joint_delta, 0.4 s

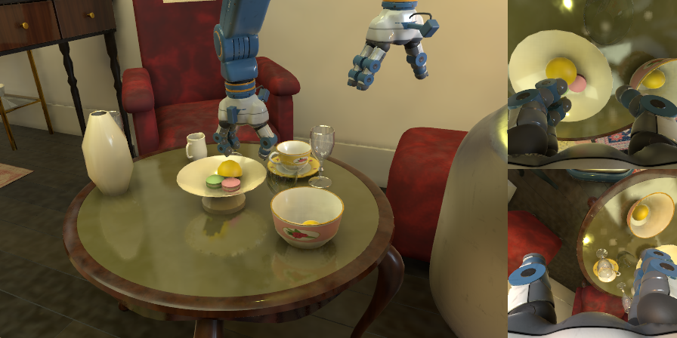R joints -11 52 9 96 -39 46 -42, 485 -30 297, 0 0 -100, 0 100 0, 115, tips 0 -72 116, 15 70 117, -15 70 117. L joints 11 75 -2 57 -19 47 39, 602 226 146, 0 -5 -100, -79 -61 3, 58, tips 0 41 116, 15 -40 117, -15 -40 118. Torso joints 64. Camera -144 478 488, 84 -30 -45, -35 -94 -3

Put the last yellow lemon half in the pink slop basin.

L498562485367480497473499t500500500i500500500m500500500
